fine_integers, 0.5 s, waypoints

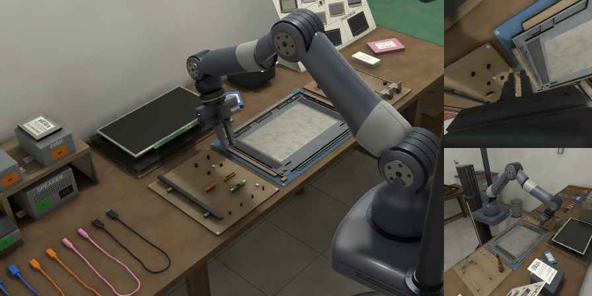R 559 7 845, -40 13 -91, -32 -95 0, 13. Camera -263 1010 1816, 51 -61 -60, -80 -60 -7
55944,741,84469,-29609,4919,6594,1325

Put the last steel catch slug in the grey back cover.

59451,-5465,84180,-30240,2417,6767,1065
